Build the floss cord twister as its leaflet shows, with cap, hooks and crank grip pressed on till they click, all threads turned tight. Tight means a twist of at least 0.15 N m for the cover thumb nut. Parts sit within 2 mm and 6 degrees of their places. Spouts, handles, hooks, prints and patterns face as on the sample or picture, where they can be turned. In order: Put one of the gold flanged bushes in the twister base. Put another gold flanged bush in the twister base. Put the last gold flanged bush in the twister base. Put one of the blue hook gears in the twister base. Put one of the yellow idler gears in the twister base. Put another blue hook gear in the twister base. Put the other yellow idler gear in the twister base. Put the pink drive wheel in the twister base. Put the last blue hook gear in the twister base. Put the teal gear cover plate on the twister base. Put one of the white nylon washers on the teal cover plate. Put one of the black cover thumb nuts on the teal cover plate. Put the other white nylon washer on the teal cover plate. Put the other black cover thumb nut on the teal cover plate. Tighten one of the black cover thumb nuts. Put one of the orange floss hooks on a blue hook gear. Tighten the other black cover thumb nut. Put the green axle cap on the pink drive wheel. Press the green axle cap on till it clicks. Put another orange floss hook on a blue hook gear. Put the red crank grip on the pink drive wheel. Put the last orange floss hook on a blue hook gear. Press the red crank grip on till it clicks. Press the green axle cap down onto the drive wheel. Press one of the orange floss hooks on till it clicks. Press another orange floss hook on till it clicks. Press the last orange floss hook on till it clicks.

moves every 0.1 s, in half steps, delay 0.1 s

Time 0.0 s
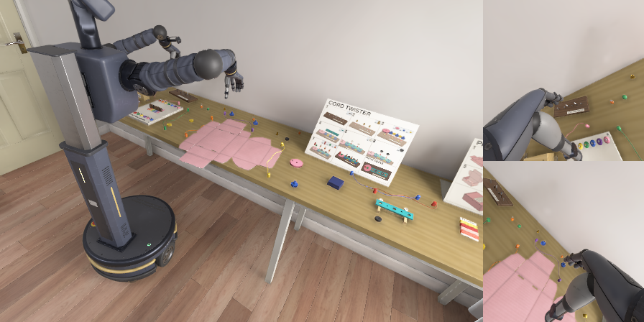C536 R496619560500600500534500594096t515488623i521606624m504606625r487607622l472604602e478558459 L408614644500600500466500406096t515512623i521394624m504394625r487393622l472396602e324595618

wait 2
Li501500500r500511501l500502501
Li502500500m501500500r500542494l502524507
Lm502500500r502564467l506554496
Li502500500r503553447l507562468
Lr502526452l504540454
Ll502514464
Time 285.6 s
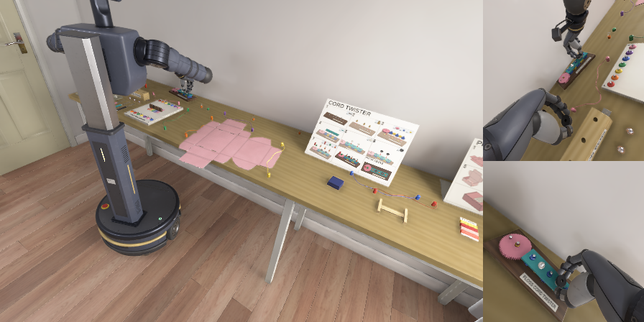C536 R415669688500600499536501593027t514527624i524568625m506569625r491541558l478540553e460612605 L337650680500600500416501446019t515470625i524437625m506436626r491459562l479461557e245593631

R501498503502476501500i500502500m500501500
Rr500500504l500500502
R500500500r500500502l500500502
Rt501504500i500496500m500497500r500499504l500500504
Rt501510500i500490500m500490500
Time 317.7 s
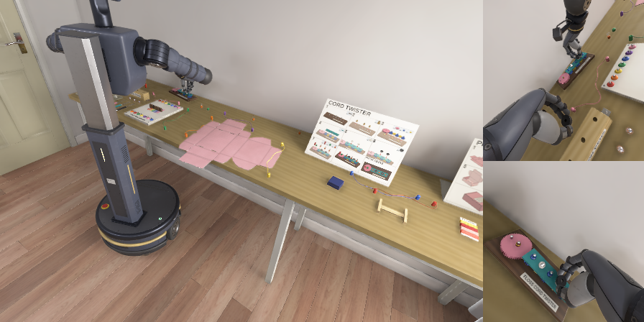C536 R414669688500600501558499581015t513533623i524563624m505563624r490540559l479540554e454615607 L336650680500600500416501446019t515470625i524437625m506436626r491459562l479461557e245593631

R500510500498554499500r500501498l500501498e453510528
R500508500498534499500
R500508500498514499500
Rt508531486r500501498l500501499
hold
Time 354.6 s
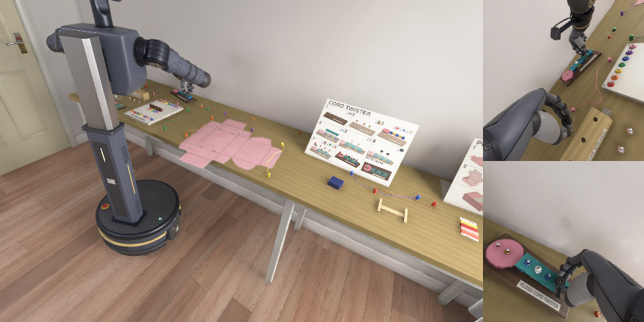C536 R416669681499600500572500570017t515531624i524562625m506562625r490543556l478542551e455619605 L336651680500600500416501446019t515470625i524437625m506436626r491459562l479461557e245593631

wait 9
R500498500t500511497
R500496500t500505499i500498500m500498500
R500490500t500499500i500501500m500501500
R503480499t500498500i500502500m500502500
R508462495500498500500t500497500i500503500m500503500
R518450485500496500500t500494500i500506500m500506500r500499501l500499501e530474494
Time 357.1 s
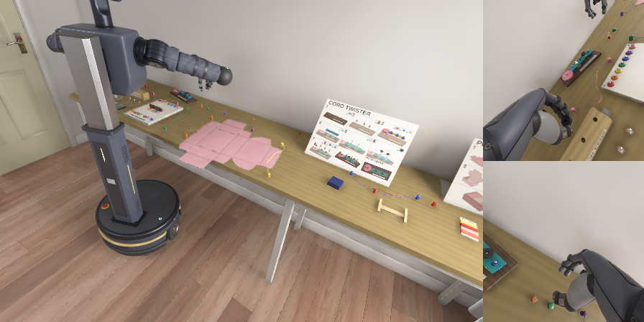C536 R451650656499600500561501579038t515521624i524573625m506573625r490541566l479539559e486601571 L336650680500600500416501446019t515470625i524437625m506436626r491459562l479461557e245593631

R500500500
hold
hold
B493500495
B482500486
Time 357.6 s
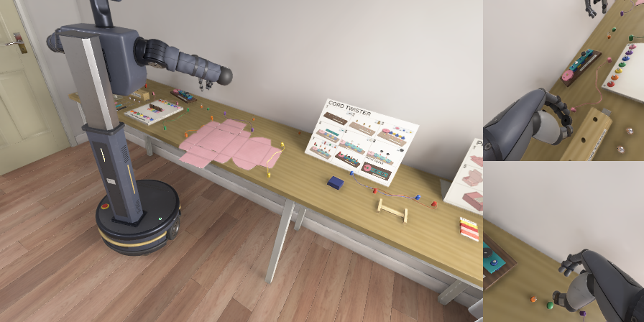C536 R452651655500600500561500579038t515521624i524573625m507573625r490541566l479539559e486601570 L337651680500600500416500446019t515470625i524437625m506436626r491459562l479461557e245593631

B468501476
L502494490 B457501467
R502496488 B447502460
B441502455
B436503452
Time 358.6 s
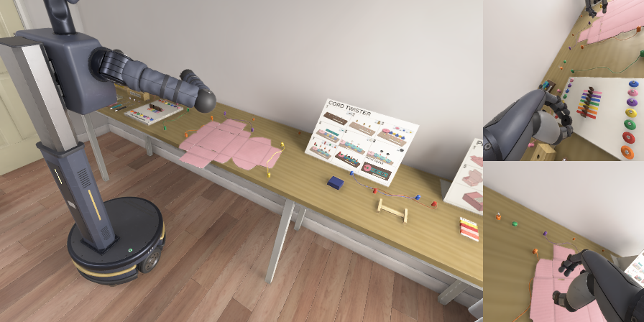C536 R460650568500600500581500558038t515521624i524573625m507573625r490541566l479539559e469601478 L357650625500600501404501473019t515470625i524437625m506436626r491459562l479461557e256593606

B470501478
R500502506 B483501488
L500502506 B494500493
B500500490
B501500477
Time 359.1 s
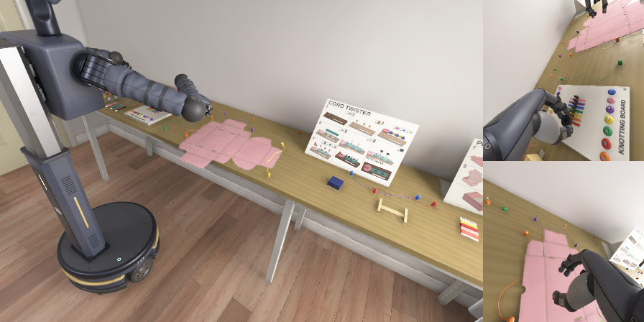C536 R460650555500600500584500554038t515521624i524573625m507573625r490541566l479539559e463601463 L360650617501600500402501478019t515470625i524437625m506436626r491459562l479461557e257593602

L503500499 B501500463
B500500451
R502500494 L504498495 B500500441
R503500497 B500500433
B500500427
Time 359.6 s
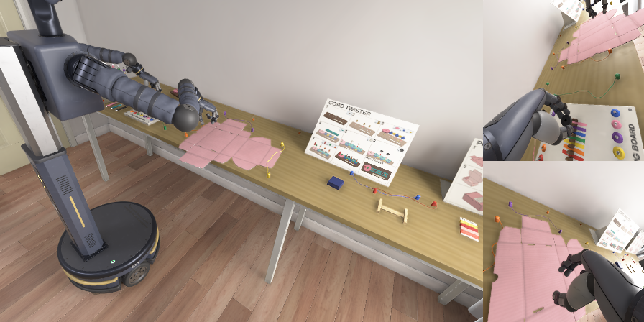C536 R471650529500600500593500537038t515521624i524573625m507573625r490541566l479539559e457601439 L385650608501600500400501496019t515470625i524437625m506436626r491459562l479461557e281593614

L500500500 B500500424
R499500497 B500500423
B500500424
B500500426
B500500432
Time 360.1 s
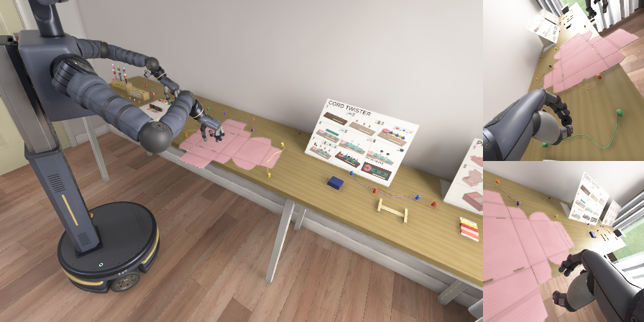C536 R478650487500600500599500510038t515521624i524573625m507573625r490541566l479539559e440601404 L417650588500600500403500524019t515470625i524437625m506436626r491459562l479461557e319593622

B500500440
B500500450
R499498502 B500500461
R499498504 B500500473
L497500503 B500500486
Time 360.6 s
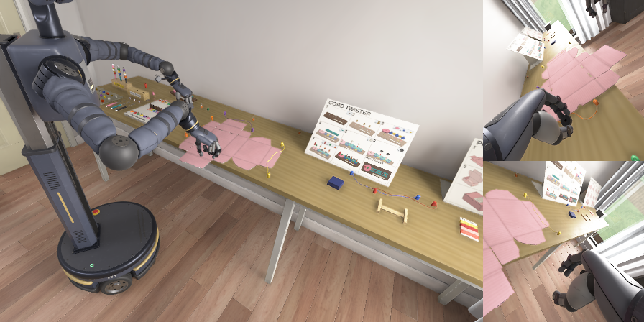C536 R476650461500600500600500493038t515521624i524573625m507573625r490541566l479539559e424601386 L434650571500600500409500541019t515470625i524437625m506436626r491459562l479461557e343593621

R500500504 B503500500
B511500513
B522501526
R505502504 L504504506 B533501538
R506504507499498502500 B544502547
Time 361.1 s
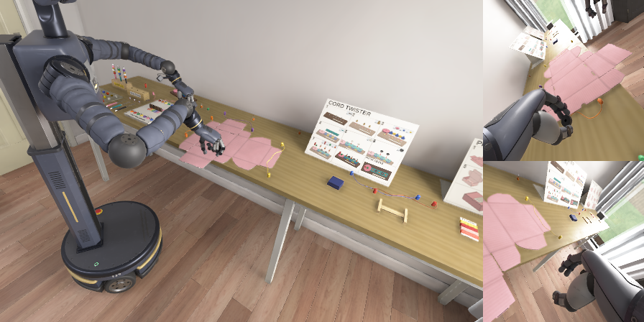C536 R485650474500600501600500499038t515521624i524573625m507573625r490541566l479539559e438601396 L435650580501600500406501535019t515470625i524437625m506436626r491459562l479461557e341593625

B552503556
R502500505 L500502504 B559504565
B563504569
B567505572
B568505575
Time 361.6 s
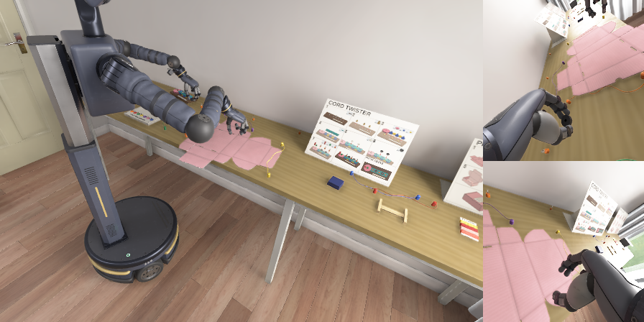C536 R511650527499600500597501524038t515521624i524573625m506573625r490541566l479539559e484601440 L436650618501600500401501511019t515470625i524437625m506436626r491459562l479461557e335593639

R499500502 B568505574
B565504570
B560504566
B553504559
B546503550
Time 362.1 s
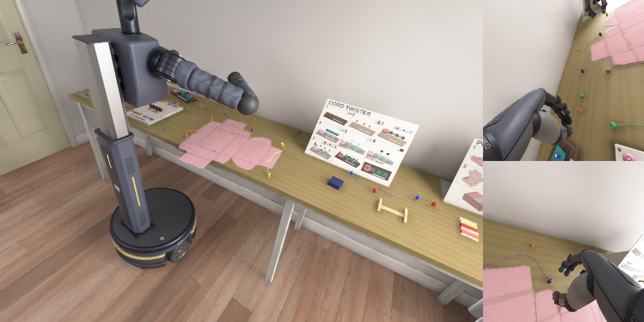C536 R523651590499600500588501548038t515521624i524573625m507573625r490541566l479539559e519601498 L428651658500600500401500485019t515470625i524437625m506436626r491459562l479461557e324593651

R498498495 B537502538
L500496496 B526501527
R500498494 B515501516
R499496491 L501496492
L500496494
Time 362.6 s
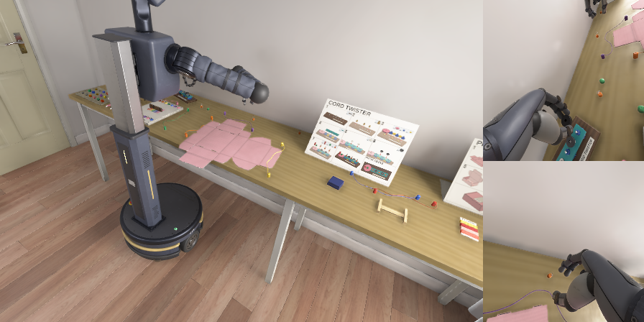C536 R524651611499600500583501555038t515521624i524573625m507573625r490541566l479539559e528601519 L423651672501600500403500477019t515470625i524437625m506436626r491459562l479461557e320593656

hold
hold
hold
hold
hold
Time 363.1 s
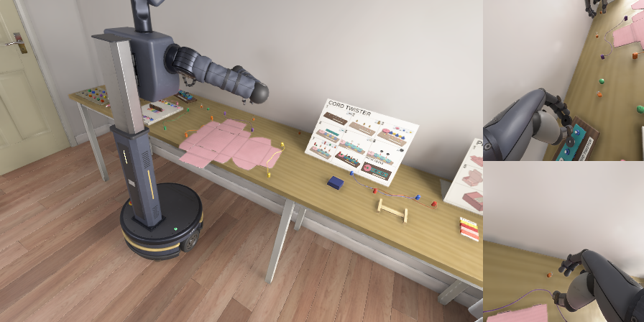C536 R524650611499600500583501556038t515521624i524573625m507573625r490541566l479539559e528601519 L423651671500600500403500477019t515470625i524437625m506436626r491459562l479461557e320593656

hold
hold
hold
R510500497t500502500i500497500m500497500 L496500505500496500500 B500500500
R522502491500502500500t500505500i500495500m500495500 L493500508500492500500t500494498m500503499
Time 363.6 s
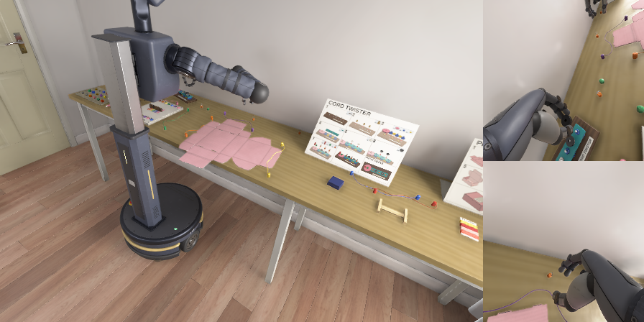C536 R524650611499600500583501556037t515521624i524573625m506572625r490541566l479539559e528601519 L422651672501600500403501476019t515470625i524437625m506436626r491459562l479461557e320593655

R547504481500504500500 L489500513500484500500r499500499l500499499
R572508471500508500500i500498500m500499500 L484502520500476500500
R595510463500510500500t500505499i499497499m500498499r500500497l500500498 L480502525500468500500t500495499
R610510458500512500500t500501500i500498500m500499500r500499500l501500500 L479502528500462500500
R615508455500514500500t500504499i500497499m500497499r500500499l501500499 L476502530500460500500
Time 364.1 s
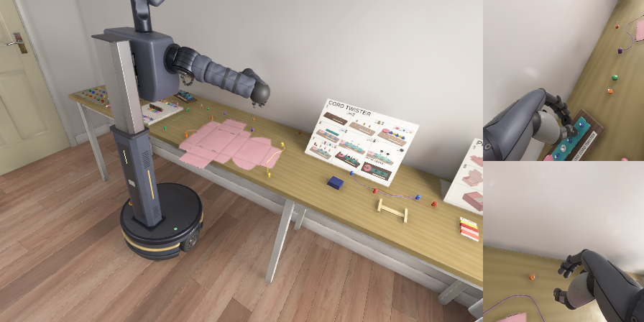C536 R544652603499600500587501550025t515527624i523567625m506568625r490540564l479539558e528596510 L418651677500600500412501453018t515470624i524437625m506436626r490459561l478460556e317594654

R615510455501516498500t500498501i500501501m500500501r500500502l500500501 L476504530500458500500
R614510457501516498500l500500501 L477504528500456500500
R616512458501516498500e501488492 L479506528500456500500
R617514456500516500500m500501500 L479508528500456500500
R615516455500516500500 L479510528499458502500
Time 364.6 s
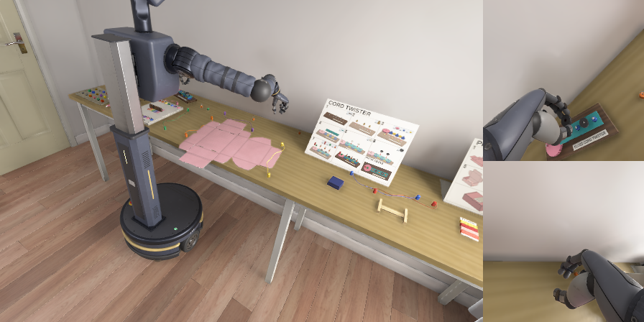C536 R576655592499600500593501536028t515525625i523568626m507568626r490540566l479539560e528593506 L412652685501600500437501422018t515470625i524437625m506436626r490459561l478460556e316596653

R612522456501516498500 L478516526499458502500
R609530459501516498500 L480522525500460500500e514510503
R596540465499514497500 L484528520500464500500e514510503
R579546472499512497500 L490530515500472500500
R547542483501508498500 L493526506500482500500
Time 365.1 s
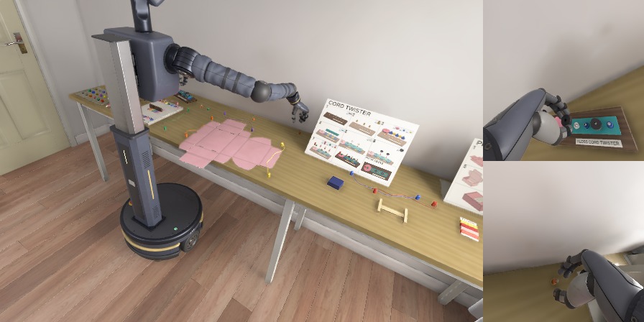C536 R602664582500600500597501524028t515525625i523568626m507568625r490540566l479539560e529598515 L407658691500600500466500406018t515470625i524437625m506436626r490459561l478460556e319599653

R519532494501506498500 L497518503502490501500
R503516499 L498508499
hold
hold
Lt502495499r500500499l501500499
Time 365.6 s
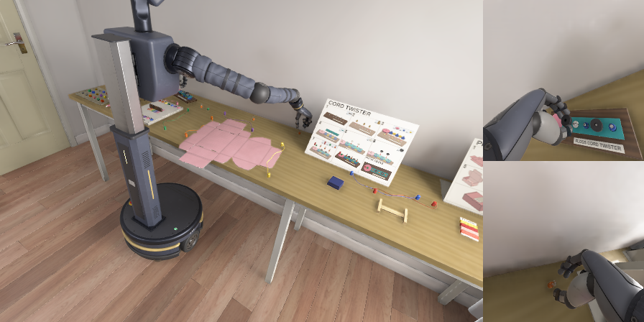C536 R605669581500600500598500521028t515525625i523568626m507568625r490540566l479539560e528600517 L407661691500600500471501404018t515470625i524437625m506436626r490459561l478460556e320600653

R499502502 L500502500
R499510502 L500508500
R499520502 L500516500498500499500
R500526500 L500518500
R500528500 L500518500
